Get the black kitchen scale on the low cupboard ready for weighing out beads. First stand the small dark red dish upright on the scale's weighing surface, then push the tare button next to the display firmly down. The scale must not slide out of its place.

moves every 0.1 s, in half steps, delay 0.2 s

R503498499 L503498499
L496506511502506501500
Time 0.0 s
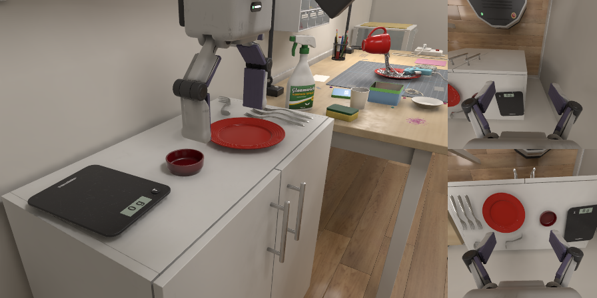C525 R514528443500600500446500416096e578442409 L503530336500600500446500416096e549418307

L482516527504516501500
L465530550505524504500
L451542569507526505500
L446548580507524503500
L443550583507524503500
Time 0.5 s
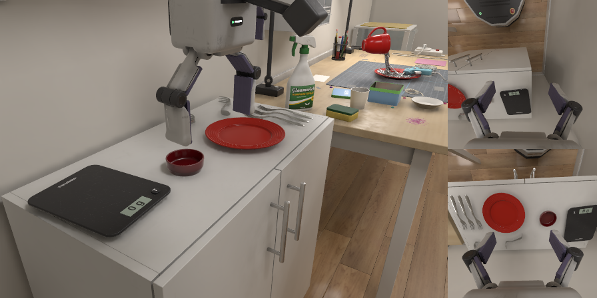C525 R514527442500600500446500416096e578442409 L498535343498600502436501423096e545421312

L445550583507526505500
L446550586509526506500
L452550588509526506500
L455548590509526506500
L464548595509526504500
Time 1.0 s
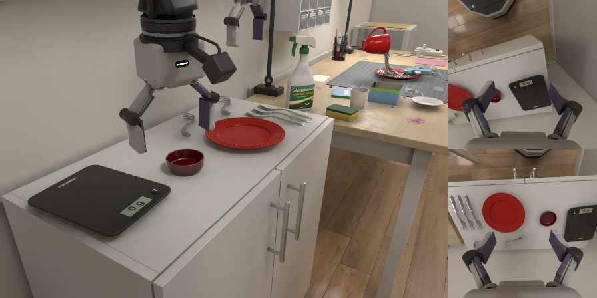C525 R514528443500600500446500416096e578442408 L484548364497600507421503439096e533435330

L471546598509526504500
L480546602509526506500
L490542604509524506500
L501540606509524504500
L509538607509526504500
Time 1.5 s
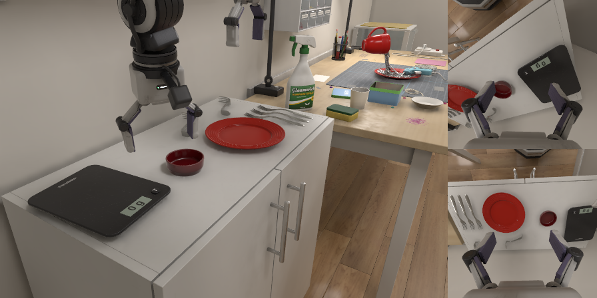C525 R514528443500600500446500416096e579442408 L476560389497599513409503459096e526453345

L514536609509526504500
L518534606509526506500
L518536595509526504500
L515538580509526504500
L514536557509524504500
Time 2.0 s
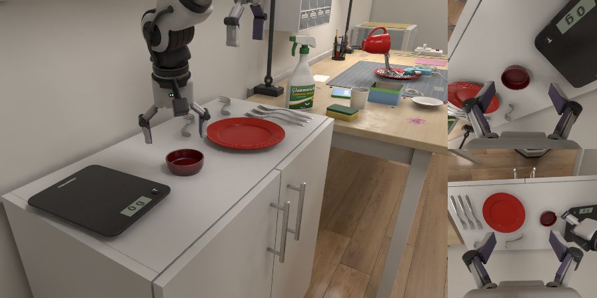C525 R514528443500600500446500416096e579442408 L478570416498598519402502480096e527472357

L511532532509524504500
L507520514507520503500
hold
hold
hold
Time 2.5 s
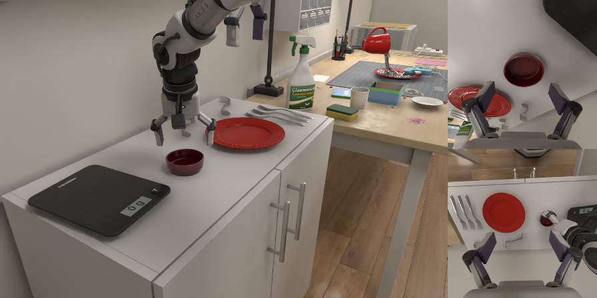C525 R514528443500600500446500416096e579442408 L481578427500597524400500500096e526486361

hold
hold
L501496496
L504496495
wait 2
L501500498
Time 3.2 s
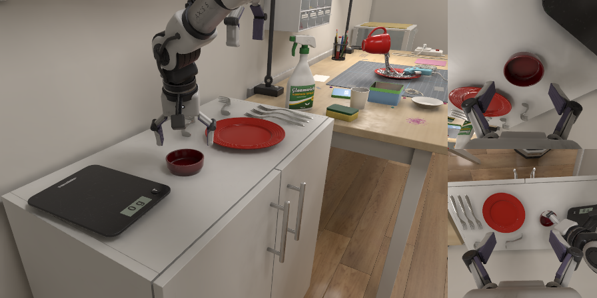C525 R514528443500600500446500416096e579442408 L481578427500597525400500500096e526486361

L499514497
L500528496
L500540496
L501544496
L501538496
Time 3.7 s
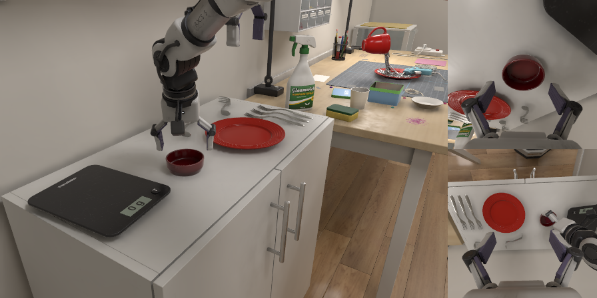C525 R514528443500600500446500416096e579442408 L480582427500597524400500500096e525488361

L501524496
L501510498
hold
L503498497
L503498497500500500460
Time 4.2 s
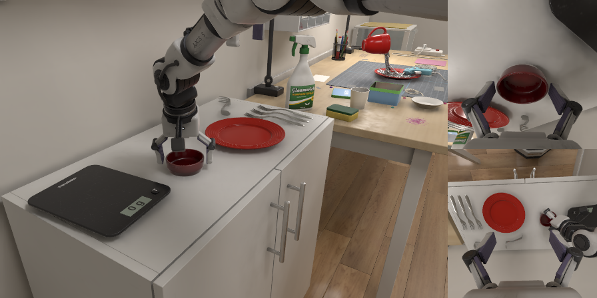C525 R514528443500600500446500416096e579442408 L480589427500597525400500500096e524495361

L503498497500500500460
L503498497500500500460
L503498497500500500490
L503498499500500500490
L503498499500500500490
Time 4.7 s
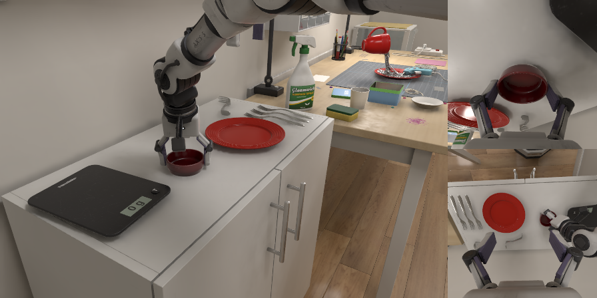C525 R514528443500600500446500416096e579442408 L480589427500597524400500500084e524494361

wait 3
L501498496
hold
hold
L501476496502492501500
L495454491502484501500
L473440476500480500500
L449444456498480499500
L427464440500480500500
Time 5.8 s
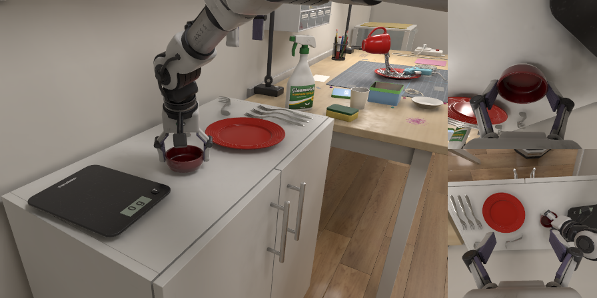C525 R514528443500600500446500416096e579442408 L480585426498597525400500495084e525490361

L417486432500480500500
L414498429500480500500
L414498429499480502500
L415498431499480502500
L419498433499480502500
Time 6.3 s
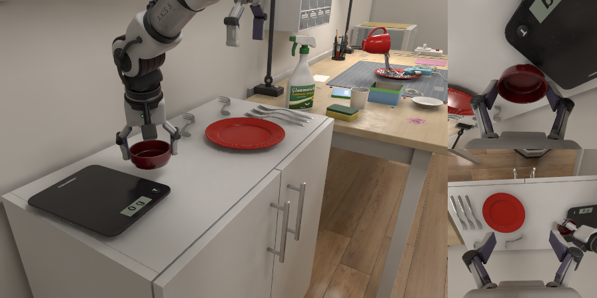C525 R514528443500600500446500416096e579442408 L462578413495597524403501477084e515486352

L429504441499480502500
L444514452499480502500
L463520468499478502500
L483522484499480502500
L498514495499488502500
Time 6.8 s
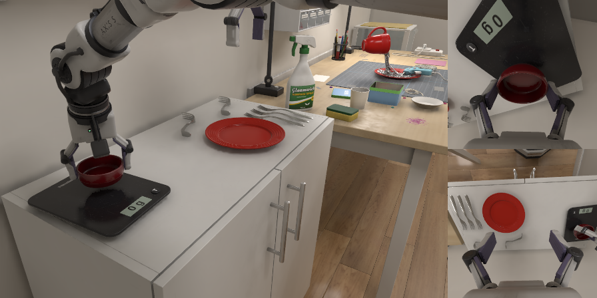C525 R514528443500600500446500416096e579442408 L442579397491597523408500460084e505492343

hold
hold
hold
hold
hold
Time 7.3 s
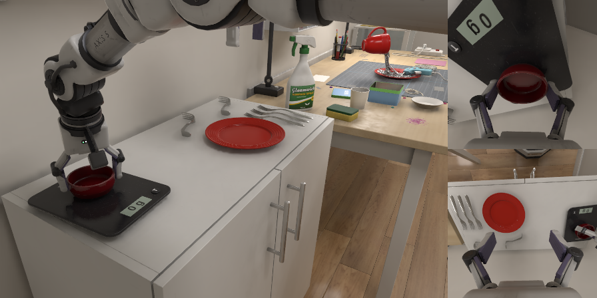C525 R514528443500600500446500416096e579442408 L439583395488597521412500452084e504496342

hold
L506496500
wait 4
L503500497
L503504497
L505508498
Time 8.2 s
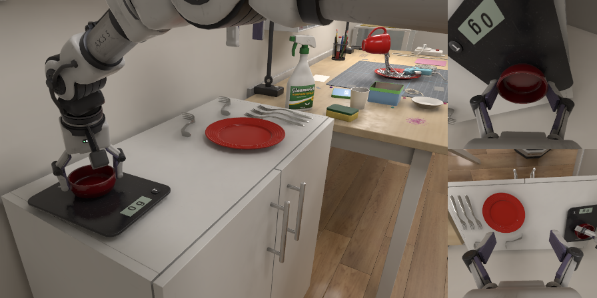C525 R514528443500600500446500416096e579442408 L439583396488597521412500452084e504495342

L505506498
L505504498
L503504499
L503496497
hold
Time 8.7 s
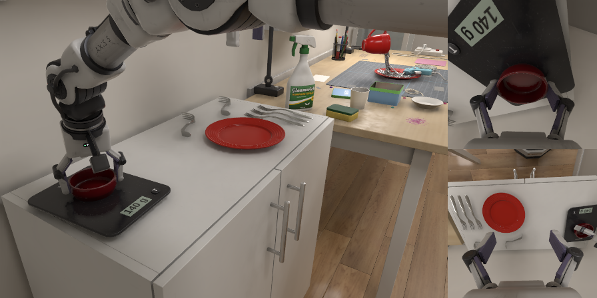C525 R514527443500600500446500416096e579442408 L439584396488597522412500452084e504497342

hold
L504498500
hold
hold
L503498497500500500512
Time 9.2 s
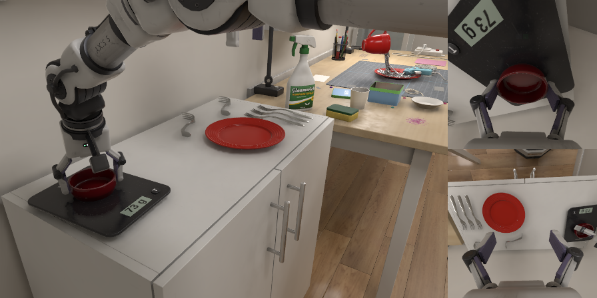C525 R514528443500600500446500416096e579442408 L439584396488597522412500452084e504497342

hold
hold
L504496500
hold
L505480498496500499500
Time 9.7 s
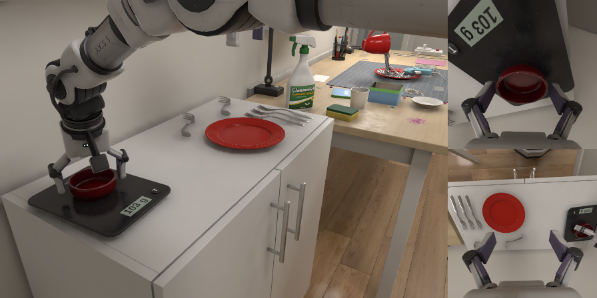C525 R514528443500600500446500416096e579442408 L439584396488597521412500452096e504497342

L506460496493500495500
L522442498491500494500
L550438499490500494500
L578454499489500496500
L600478499489500496460
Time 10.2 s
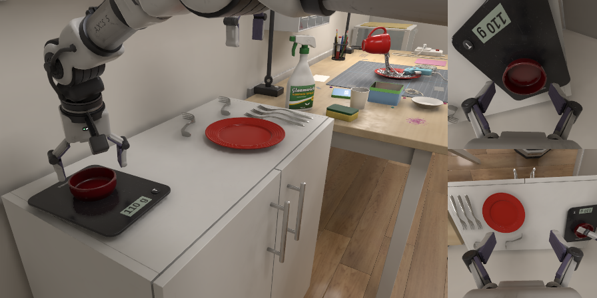C525 R513528443500600500446500416096e579442408 L442576396491598517412500452096e505493343

L608500498490500494460
L604510499489500491460
L578528499489500491460
L548546498488500493460
L522550498490500494460
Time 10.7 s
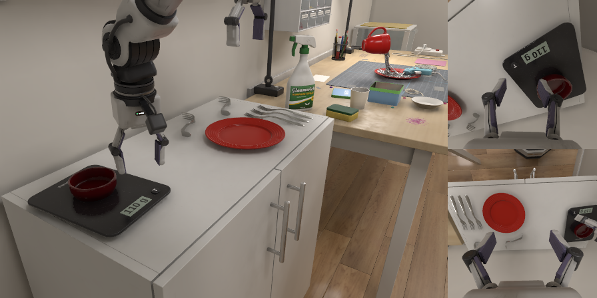C525 R514528443500600500446500416096e579442408 L466574396495600508412499452049e517474349

L510540497490500494465
L505522498493500495500
hold
L503498497
hold
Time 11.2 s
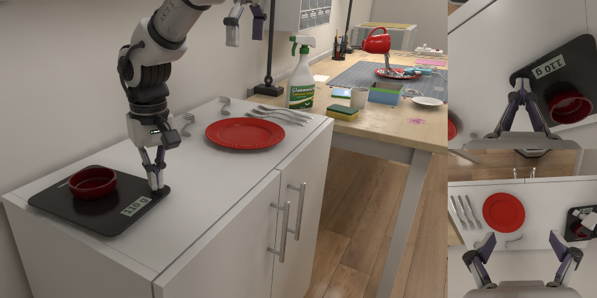C525 R513528443500600500446500416096e579442408 L470583395500600500412500452000e517481353

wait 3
L501498498
hold
L501498498
hold
hold
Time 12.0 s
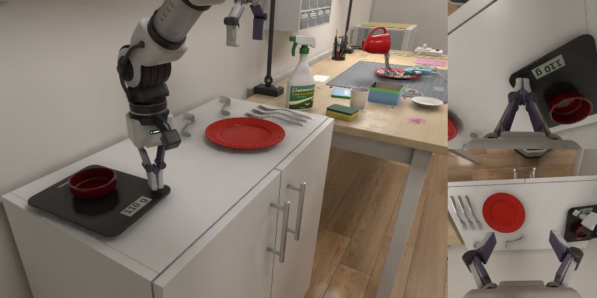C525 R514528443500600500446500416096e579442408 L469583395500600500412500452000e517481353

hold
L501502498
L501506498
L503510499
L503510499
L503508499
L503504499
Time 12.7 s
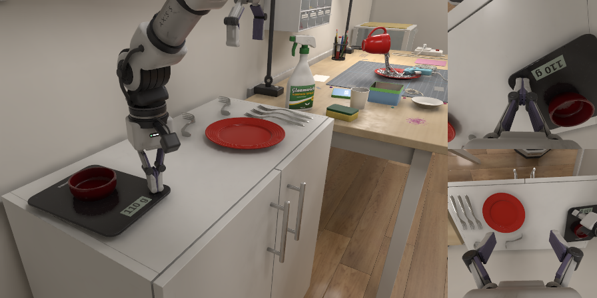C525 R514528443500600500446500416096e579442408 L469585395500600500412500452000e517483353

L503504499
L503508499
L503510499
L501498498
hold
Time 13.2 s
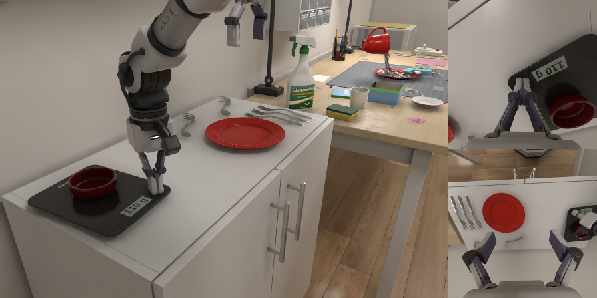C525 R514527443500600500446500416096e579442408 L469586395499600500412500452000e516483353

hold
hold
hold
L503500499
L503496497
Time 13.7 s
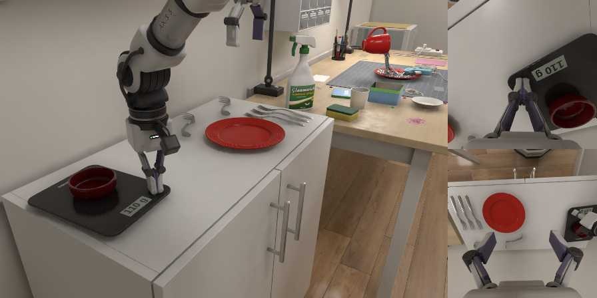C525 R514528443500600500446500416096e579442409 L469585395500600500412500452000e516483353

L503478497
L503454499
L503426499
L503410499500500500540
L503412499500500500540
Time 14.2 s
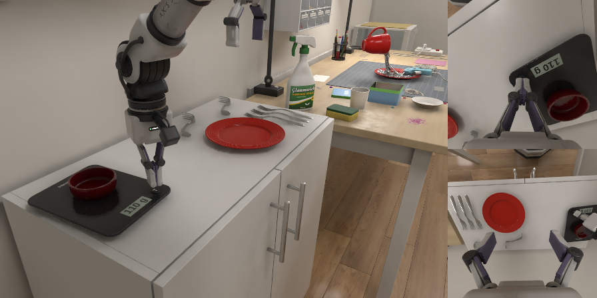C525 R514528443500600500446500416096e579442408 L469580395500600500412500452000e517480353

L503426499499500497540
L503448499499500497540
L501466498500500500540
L501482498500500500540
L503492499500500500520
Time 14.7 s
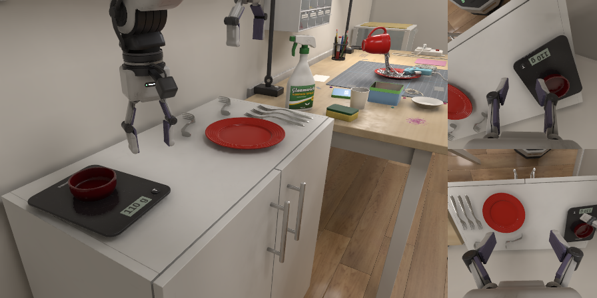C525 R514528443500600500446500416096e579442408 L469562395500600500412500452064e521468351

hold
hold
hold
hold
hold
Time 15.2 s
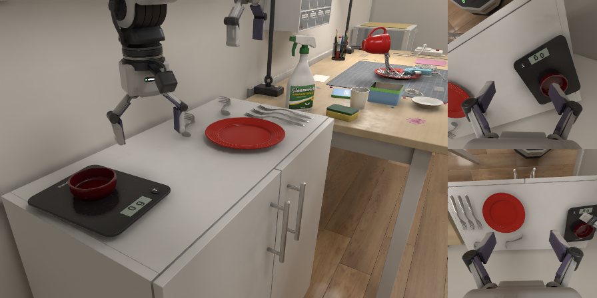C525 R514528443500600500446500416096e579442408 L469561395500600500412500452096e522467350

hold
hold
hold
hold
hold
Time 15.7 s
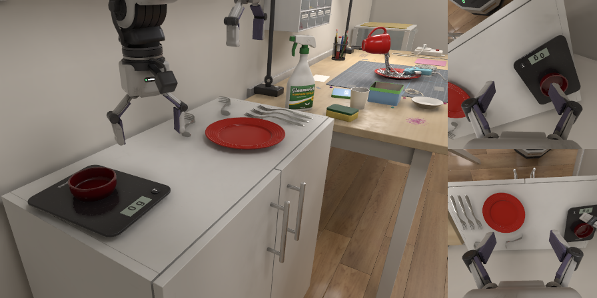C525 R514528443500600500446500416096e579442408 L469561395500600500412500452096e522467350

done
